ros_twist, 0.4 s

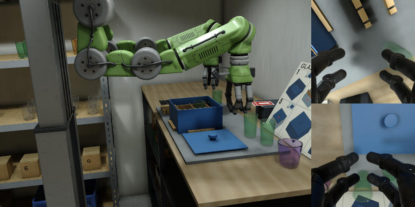R 524 -262 153, 0 0 -100, -3 100 0, 10, tips 18 -13 146, 18 13 146, -18 13 146, -18 -14 147. L 569 166 146, -1 0 -100, 50 87 -1, 52, tips 19 34 146, 18 -34 147, -18 -34 146, -18 34 147. Base. Camera 134 -1187 452, 12 96 -26, 99 -14 -5

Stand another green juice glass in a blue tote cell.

right_twist: {linear: {x: 0.000, y: 0.001, z: 0.000}, angular: {x: 0.00, y: 0.00, z: 0.00}}
right_gripper: {position: 0.010}
right_thumb: {thumb_x: 0.000, thumb_y: 0.000, thumb_z: 0.000}
right_index: {index_x: 0.000, index_y: 0.000, index_z: 0.000}
right_middle: {middle_x: 0.000, middle_y: 0.000, middle_z: 0.000}
right_ring: {ring_x: 0.000, ring_y: 0.000, ring_z: 0.000}
left_twist: {linear: {x: 0.093, y: 0.122, z: -0.010}, angular: {x: -0.01, y: -0.01, z: -0.52}}
left_gripper: {position: 0.053}
left_thumb: {thumb_x: 0.000, thumb_y: 0.000, thumb_z: 0.000}
left_index: {index_x: 0.000, index_y: 0.000, index_z: 0.000}
left_middle: {middle_x: 0.000, middle_y: 0.000, middle_z: 0.000}
left_ring: {ring_x: 0.000, ring_y: 0.000, ring_z: 0.000}
cmd_vel: {linear: {x: 0.000, y: 0.000}, angular: {z: 0.000}}
